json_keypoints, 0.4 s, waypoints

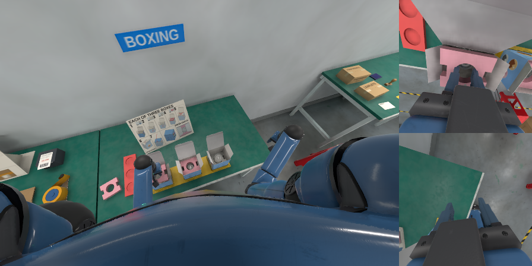R 384 -503 257, 18 -17 -97, -77 -64 -3, 60. L 312 222 175, 0 0 -100, 21 -98 0, 29. Base. Camera 96 -8 991, 50 -6 -87, -12 -99 0
{"right": {"points": [362.1, -481.9, 373.4, 414.7, -477.1, 258.6, 353.4, -527.9, 256.0]}, "left": {"points": [311.8, 222.3, 295.1, 317.0, 198.0, 175.1, 306.7, 246.4, 175.1]}, "base": [0.0, 0.0, 0.000]}

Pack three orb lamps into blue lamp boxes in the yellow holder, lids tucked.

{"right": {"points": [362.2, -481.7, 373.5, 414.8, -476.9, 258.7, 353.5, -527.7, 256.1]}, "left": {"points": [311.5, 222.8, 262.3, 317.2, 195.5, 142.4, 305.7, 249.1, 142.2]}, "base": [0.0, 0.2, 0.000]}
